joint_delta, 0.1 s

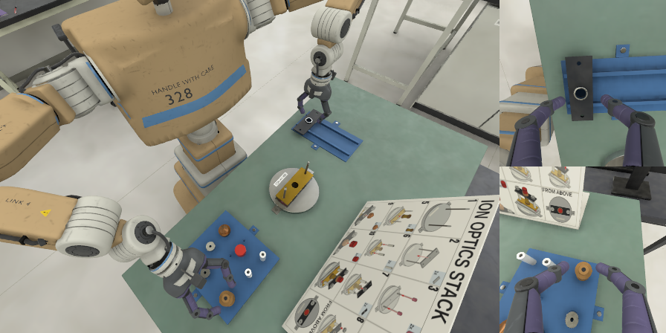R joints 114 47 -125 107 -34 -17 -146, 548 -260 93, 63 23 -75, 34 -94 0, 41, tips 0 -29 146, 0 28 147. L joints 124 51 -125 138 -70 6 0, 281 314 55, 0 0 -100, 99 14 0, 55, tips 0 36 146, 0 -35 146. Torso joints 424. Base. Camera 621 -205 663, -44 30 -85, 63 78 -5

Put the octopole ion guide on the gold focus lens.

R495501499499505497496500t500500500i500500500 L500500500500500500500499t500500500i500500500 B500500500
